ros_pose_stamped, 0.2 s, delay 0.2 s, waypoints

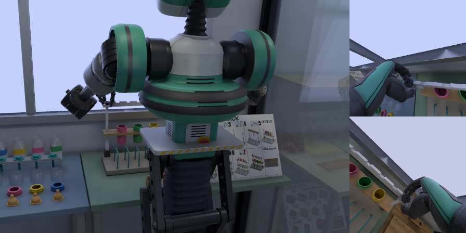R 570 -127 290, 0 -2 -100, 99 16 -1, 34, tips 14 23 124, 24 71 125, 6 73 125, -10 40 63, -22 40 56. L 569 172 290, -1 -2 -100, -84 -54 2, 34, tips 14 -22 124, 23 -72 126, 6 -69 124, -10 -41 62, -21 -39 56. Base. Camera -945 391 724, 89 -33 -31, -32 -94 6
right_pose: {position: {x: 0.5697, y: -0.1267, z: 0.2898}, orientation: {x: 0.647, y: 0.762, z: -0.008, w: 0.005}}
right_gripper: {position: 0.0345}
right_thumb: {thumb_x: 0.0143, thumb_y: 0.0226, thumb_z: 0.1239}
right_index: {index_x: 0.0240, index_y: 0.0709, index_z: 0.1250}
right_middle: {middle_x: 0.0056, middle_y: 0.0732, middle_z: 0.1251}
right_ring: {ring_x: -0.0096, ring_y: 0.0403, ring_z: 0.0628}
right_little: {little_x: -0.0217, little_y: 0.0399, little_z: 0.0558}
left_pose: {position: {x: 0.5689, y: 0.1719, z: 0.2896}, orientation: {x: 0.876, y: -0.482, z: 0.003, w: 0.012}}
left_gripper: {position: 0.0335}
left_thumb: {thumb_x: 0.0143, thumb_y: -0.0222, thumb_z: 0.1245}
left_index: {index_x: 0.0232, index_y: -0.0724, index_z: 0.1259}
left_middle: {middle_x: 0.0059, middle_y: -0.0691, middle_z: 0.1242}
left_ring: {ring_x: -0.0096, ring_y: -0.0409, ring_z: 0.0625}
left_little: {little_x: -0.0211, little_y: -0.0386, little_z: 0.0565}
base: {forward: 0.0000, left: 0.0000, turn_left: 0.000}

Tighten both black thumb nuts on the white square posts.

right_pose: {position: {x: 0.5702, y: -0.1264, z: 0.2907}, orientation: {x: 0.511, y: 0.860, z: -0.004, w: 0.005}}
right_gripper: {position: 0.0351}
right_thumb: {thumb_x: 0.0140, thumb_y: 0.0225, thumb_z: 0.1239}
right_index: {index_x: 0.0239, index_y: 0.0713, index_z: 0.1250}
right_middle: {middle_x: 0.0056, middle_y: 0.0725, middle_z: 0.1247}
right_ring: {ring_x: -0.0096, ring_y: 0.0403, ring_z: 0.0658}
right_little: {little_x: -0.0218, little_y: 0.0399, little_z: 0.0586}
left_pose: {position: {x: 0.5687, y: 0.1732, z: 0.2882}, orientation: {x: 0.947, y: -0.322, z: -0.003, w: 0.005}}
left_gripper: {position: 0.0373}
left_thumb: {thumb_x: 0.0145, thumb_y: -0.0214, thumb_z: 0.1247}
left_index: {index_x: 0.0231, index_y: -0.0725, index_z: 0.1259}
left_middle: {middle_x: 0.0061, middle_y: -0.0741, middle_z: 0.1252}
left_ring: {ring_x: -0.0096, ring_y: -0.0411, ring_z: 0.0649}
left_little: {little_x: -0.0212, little_y: -0.0387, little_z: 0.0584}
base: {forward: 0.0000, left: 0.0005, turn_left: 0.000}
